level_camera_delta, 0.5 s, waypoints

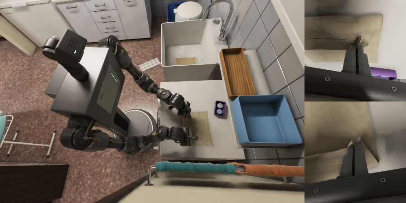R 140 1002 147, 48 88 -1, -2 0 -100, 2. L 145 996 310, 43 88 -19, 39 0 92, 2. Base. Camera 1042, -11 91 40, 99 12 0

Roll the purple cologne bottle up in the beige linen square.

R503495496500500501533 L502497503501500500532 B500500500
